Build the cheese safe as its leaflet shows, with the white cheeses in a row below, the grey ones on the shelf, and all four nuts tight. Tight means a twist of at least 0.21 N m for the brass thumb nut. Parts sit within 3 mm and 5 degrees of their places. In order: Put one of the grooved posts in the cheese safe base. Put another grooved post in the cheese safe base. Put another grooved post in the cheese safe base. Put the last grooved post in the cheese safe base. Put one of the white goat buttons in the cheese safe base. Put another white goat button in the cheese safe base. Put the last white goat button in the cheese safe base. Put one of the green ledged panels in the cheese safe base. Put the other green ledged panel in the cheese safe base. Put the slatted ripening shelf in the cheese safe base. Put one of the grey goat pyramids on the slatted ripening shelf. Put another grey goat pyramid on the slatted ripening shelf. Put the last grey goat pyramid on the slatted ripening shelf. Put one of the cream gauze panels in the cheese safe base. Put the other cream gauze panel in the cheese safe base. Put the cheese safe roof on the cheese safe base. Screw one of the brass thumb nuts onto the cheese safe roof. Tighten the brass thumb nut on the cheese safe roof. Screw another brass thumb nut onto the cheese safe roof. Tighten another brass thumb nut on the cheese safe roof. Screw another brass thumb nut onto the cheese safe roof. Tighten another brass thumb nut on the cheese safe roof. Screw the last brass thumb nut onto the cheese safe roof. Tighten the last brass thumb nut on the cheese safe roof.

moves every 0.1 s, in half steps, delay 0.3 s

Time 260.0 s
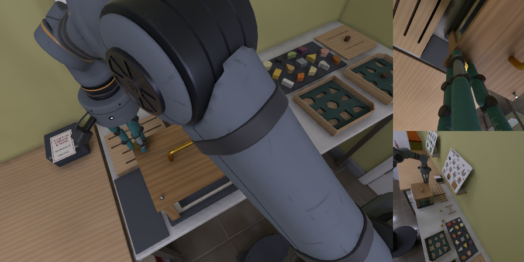C555 R451612324500600500599500516026e495522287

R497500499502608499500
R497500499502608499500e496516491
R497500499502608499500
R497500499502608499500
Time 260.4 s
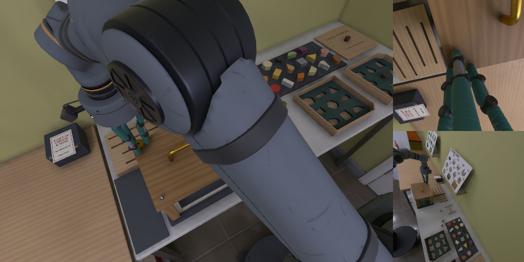C555 R452613323500600500580500440026e494524286

R497500499502608499500
R497500499502608499500
R496500501502608499500
R496500501502608499500
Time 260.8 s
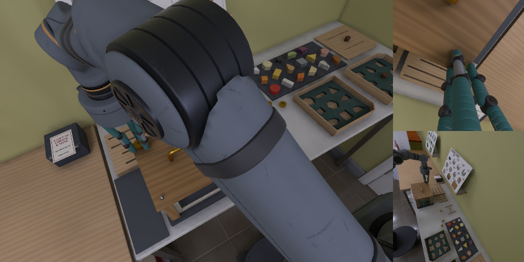C555 R452613323500600500511500401026e494527285

R497500499502600499500e497520492
R498500501500564500500
R498500501500524500500
hold
